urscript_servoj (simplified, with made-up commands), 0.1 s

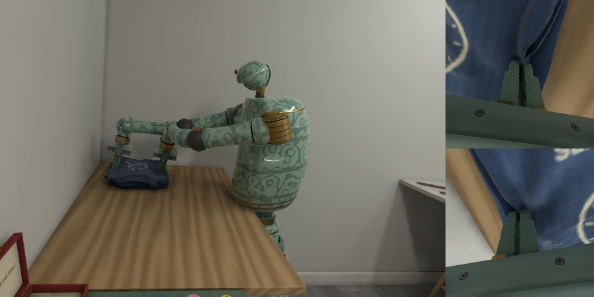R joints 76 16 -49 40 81 -96 -46, 692 -231 856, 19 10 -98, -98 2 -19, 3. L joints 81 -22 -86 54 91 -91 13, 473 -210 859, 14 -18 -97, -99 -2 -14, 5. Torso joints 289. Base. Camera 522 1441 1319, -20 -96 -19, -98 18 11
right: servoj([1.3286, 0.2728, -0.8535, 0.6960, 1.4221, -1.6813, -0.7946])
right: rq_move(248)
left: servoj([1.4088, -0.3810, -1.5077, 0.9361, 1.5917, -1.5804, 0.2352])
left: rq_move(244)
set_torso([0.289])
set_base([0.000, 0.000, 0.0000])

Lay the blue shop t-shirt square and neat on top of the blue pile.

right: servoj([1.3390, 0.2671, -0.8495, 0.6789, 1.4257, -1.6823, -0.8030])
right: rq_move(249)
left: servoj([1.4106, -0.3738, -1.5097, 0.9594, 1.5948, -1.5886, 0.2539])
left: rq_move(247)
set_base([0.000, 0.000, -0.0003])
